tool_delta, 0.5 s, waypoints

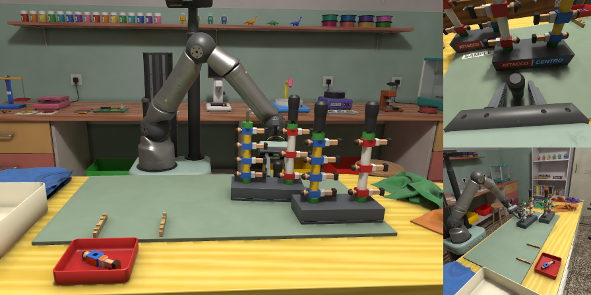R 179 360 994, -5 57 -82, -100 0 6, 46. Base. Camera 393, 0 27 96, 100 -1 0

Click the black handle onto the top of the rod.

R498501503500500500460 B500500500
